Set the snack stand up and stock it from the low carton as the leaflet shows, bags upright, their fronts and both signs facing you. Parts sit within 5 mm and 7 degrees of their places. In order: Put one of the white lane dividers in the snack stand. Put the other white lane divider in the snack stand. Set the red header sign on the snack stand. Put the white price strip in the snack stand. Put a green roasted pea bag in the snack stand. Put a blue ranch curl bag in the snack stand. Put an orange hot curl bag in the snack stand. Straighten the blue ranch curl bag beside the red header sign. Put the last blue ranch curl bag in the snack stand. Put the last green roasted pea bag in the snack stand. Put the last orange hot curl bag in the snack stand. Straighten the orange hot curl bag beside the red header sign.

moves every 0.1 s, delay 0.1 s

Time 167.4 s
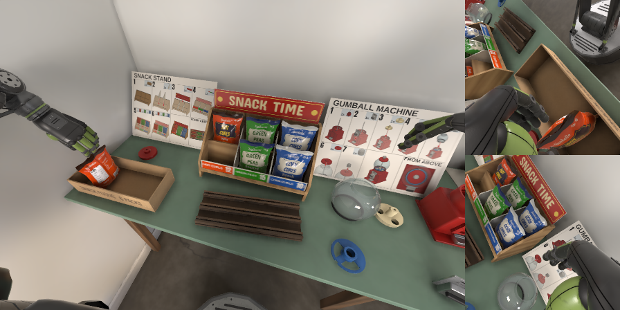C545 R595560306500600500469500595096t515488623i521606624m504606625r487607622l472604602e636547224 L378600355483596522406477525037t515479624i521427626m504427626r488426622l473424609e379550282 E509545

hold
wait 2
L502499499
hold
hold
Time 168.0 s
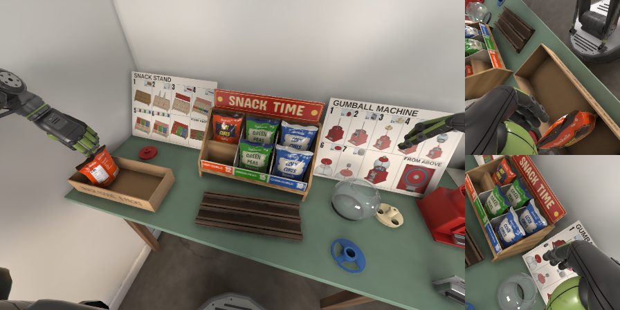C545 R595560306500600500469500595096t515488623i521606624m504606625r487607622l472604602e636547224 L378600355482596522406477525037t515479624i521427626m504427626r488426622l473424609e379550282 E509545

hold
L500503498
L501508498501499500500
L501516498
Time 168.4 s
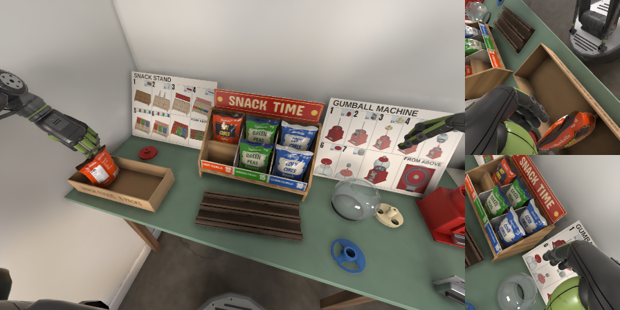C545 R595560306500600500469500595096t515488623i521606624m504606625r487607622l472604602e636547224 L378602355482596523406477524037t515479624i521427626m504427626r488426622l473424609e379551281 E509545

L501523499501499500500
L501526501
L501524503
L502517503
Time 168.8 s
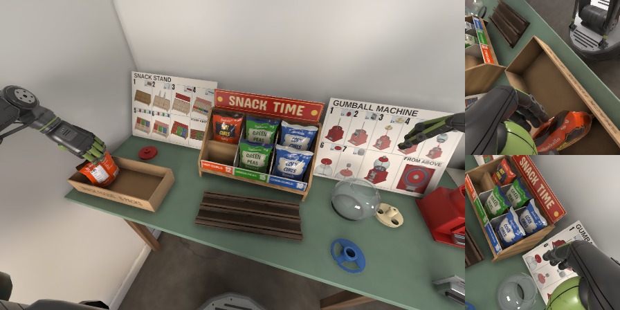C545 R595560306500600500469500595096t515488623i521606624m504606625r487607622l472604602e636547224 L379612356482596523406477523037t515479624i521427626m504427626r488426622l473424609e379554282 E509545

L501509501
L501503499
hold
hold
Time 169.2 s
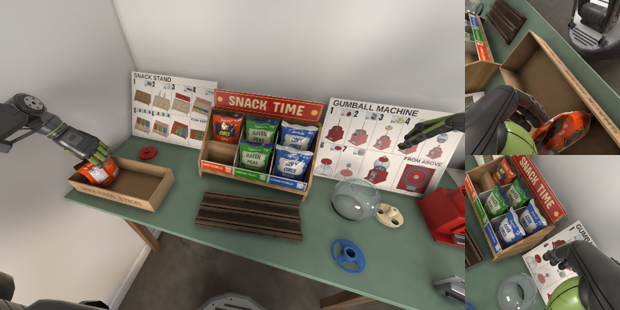C545 R595560306500600500469500595096t515488623i521606624m504606625r487607622l472604602e636547224 L379615356482596523406477523037t515479624i521427626m504427626r488426622l473424609e379555282 E509545

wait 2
Lt501492500i500507500m500507500r500507500l500507500
Lt502483500i501507501m499508501r499508501l499512500
Lt502483500i501507501m499508501r499508501l499512500
Lt501485499i501508500m500509499r500509500l500508500
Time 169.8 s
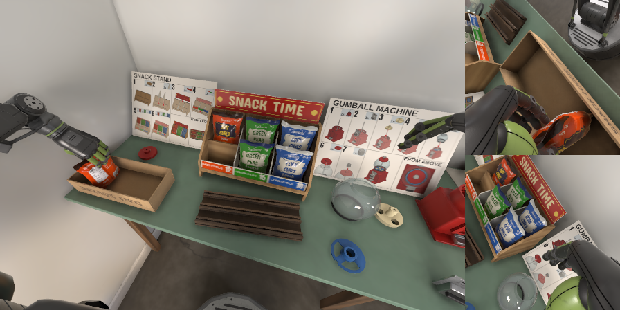C545 R595560306500600500469500595096t515488623i521606624m504606625r487607622l472604602e636547224 L379615356482596523406477523023t516471625i521432627m504433626r487433623l472433609e379555282 E509545

Lt501491499i500510499m501511498r501509499
Li499511498m501511498
Li499511497m500510497
Lm500507498
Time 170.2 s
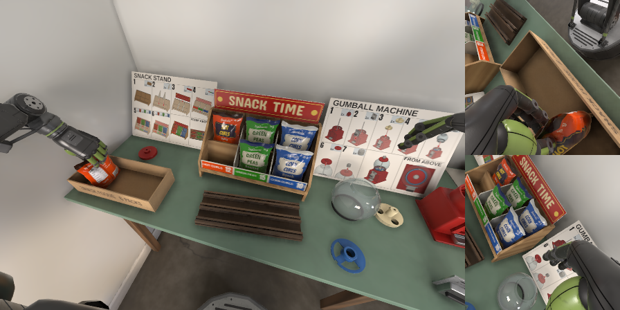C545 R595560306500600500469500595096t515488623i521606624m504606625r487607622l472604602e636547224 L379615356482596523406477524008t517464625i521440626m504442626r488442622l472438609e379555282 E509545

hold
hold
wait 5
L500495499
L500490499
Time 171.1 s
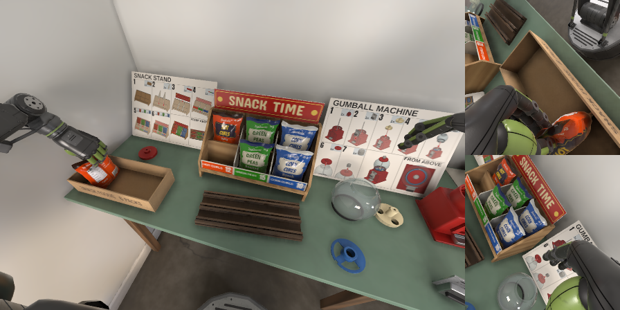C545 R595560306500600500469500595096t515488623i521606624m504606625r487607622l472604602e636547224 L379615356482596523406477524005t517465626i521443625m504445625r488442622l472438609e379555282 E509545

L500483499
L501477499500499500500
L501469499
L501461499500498500500e501487501
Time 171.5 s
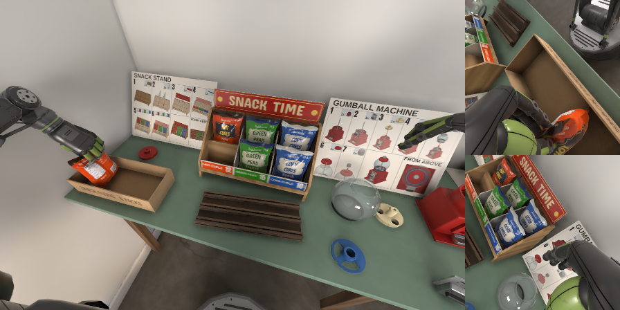C545 R595560306500600500469500595096t515488623i521606624m504606625r487607622l472604602e636547224 L379607356482596523405477523005t517465626i521443625m504445625r488442622l472438609e379552281 E509545

L501455499500496500500
L502453499500494500500
L507455500500492500500
L513459501500491500500
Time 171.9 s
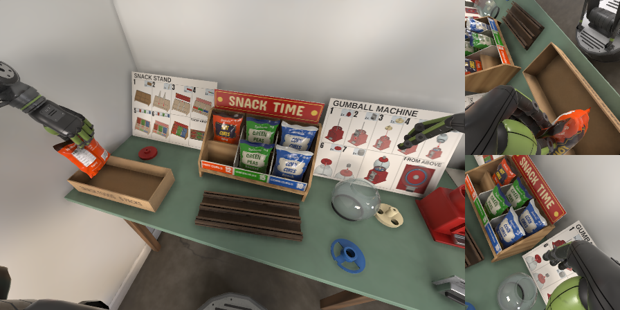C545 R595561306500600500469500595096t515488623i521606624m504606625r487607622l472604602e636547224 L379589356481596522404477516005t517465626i521443625m504445625r488442622l473438609e379547281 E509545

L522467502500490500500
L531476503500489500500
L541486504499489500500
L548493505499489500500e502495501
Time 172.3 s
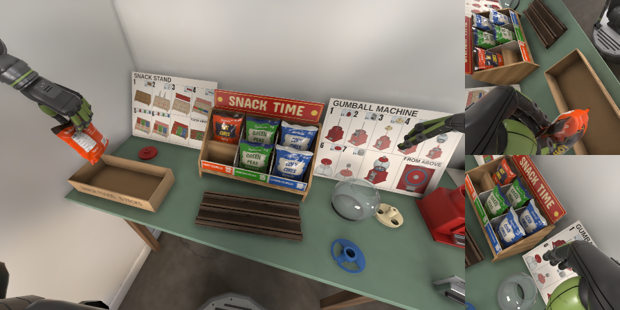C545 R595561306500600500469500595096t515488623i521606624m504606625r487607622l472604602e636547224 L390577357477596519403477501005t517465626i521443625m504445625r488443622l473438609e380545282 E509545

L552497505500489500500
L553498505500489499500
L554500505500490499500
L554500506500490499500
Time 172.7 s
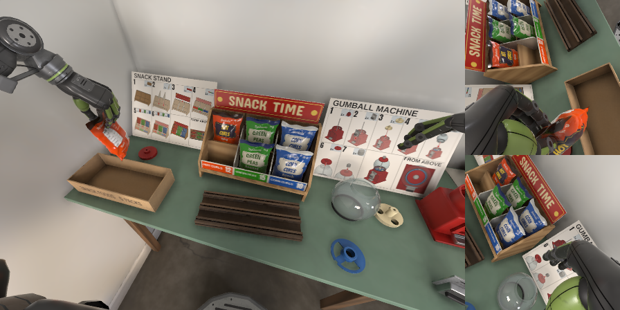C545 R595561306500600500469500595096t515488623i521606624m504606625r487607622l472604602e636547224 L412576360475596514404477486005t517465626i521443625m504445625r488443622l473438609e382543285 E509545

L554500506501489500500
L554499505500489500500e515492518
L554499505500489499500e518490520
L553499506501489499500e521492522
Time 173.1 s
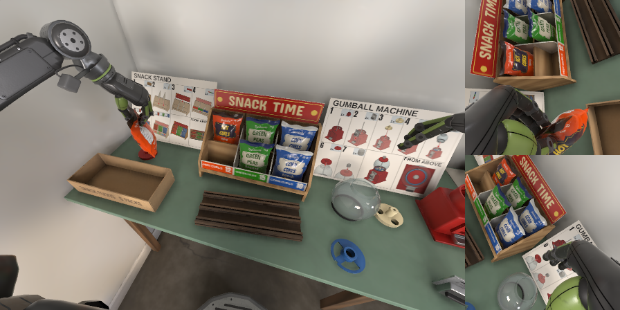C545 R595561306500600500469500595096t515488623i521606624m504606625r487607622l472604602e635547224 L436576363473596509407476471005t517465626i521443625m504445625r488443622l473438609e388540293 E509545

L553500505500489499500e524492523
L553500505500489499500e528490524
L553499506500489500500
L553499506501490500500
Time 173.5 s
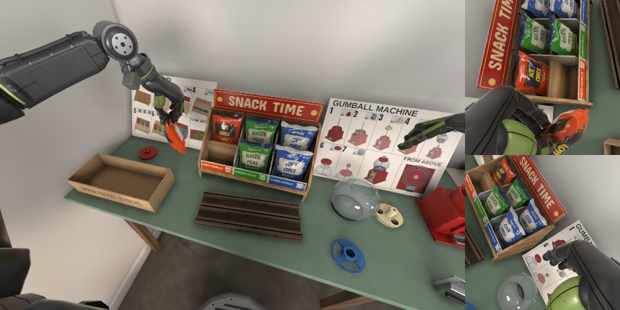C545 R595561306500600500469500595096t515488623i521606624m504606625r487607622l472604602e635547224 L459576366472596505413477456005t517465626i521443625m504445625r488443622l473438609e400536303 E509545

L551500505501490500500
L547500504500490499500
L540500504500492499500e533491515
L531499503500493500500e527492510
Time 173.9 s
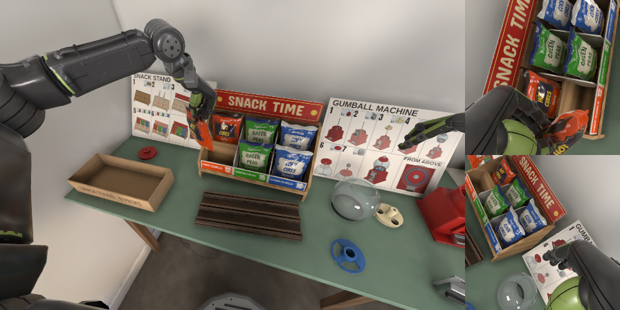C545 R595561306500600500469500595096t515488623i521606624m504606625r487607622l472604602e635547224 L480577368472596500421477443005t517465626i521443625m504445625r488443622l473438609e414533312 E509545

L521498501501495500500
L512499500
L504499500500499499500
hold
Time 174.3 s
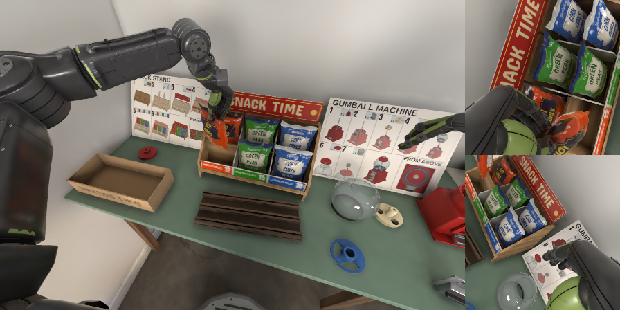C545 R595561306500600500469500595096t515488623i521606624m504606625r487607622l472604602e635547224 L489577369471596499424477439005t517465626i521443625m504445625r488443622l473438609e420532314 E509545

hold
hold
L499499499
hold
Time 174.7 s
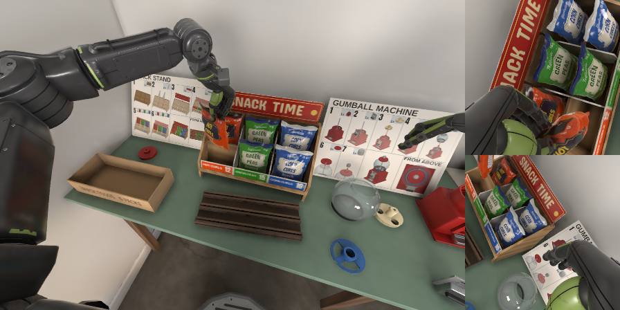C545 R595561306500600500469500595096t515488623i521606624m504606625r487607622l472604602e635547224 L489577369472596499424477439005t517465626i521444625m504445625r488443622l473438609e420532314 E509545

L498499499
hold
hold
L498499499
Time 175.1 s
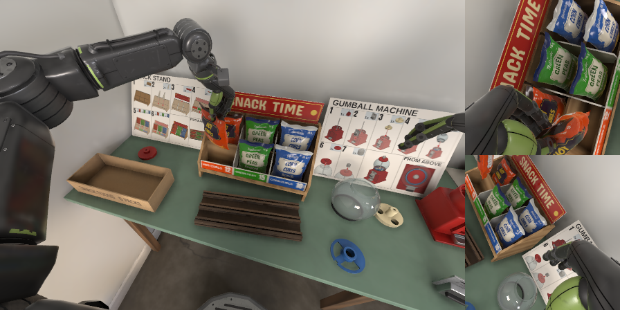C545 R595561306500600500469500595096t515488623i521606624m504606625r487607622l472604602e635547224 L489577369472596499424477439005t517465626i521444625m504445625r488443622l473438609e420532314 E509545

hold
hold
hold
hold
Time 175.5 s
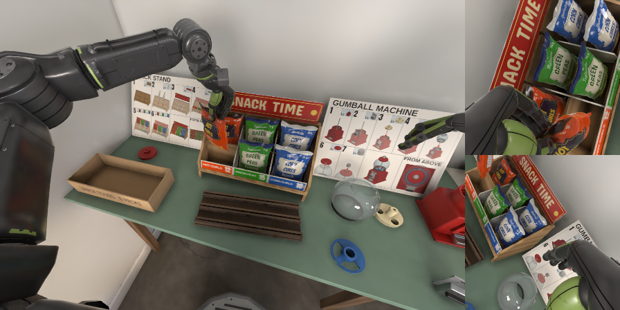C545 R595561306500600500469500595096t515488623i521606624m504606625r487607622l472604602e635547224 L488577369472596499424477439005t518465626i521444625m504445625r488443622l473438609e420532314 E509545

hold
hold
hold
hold
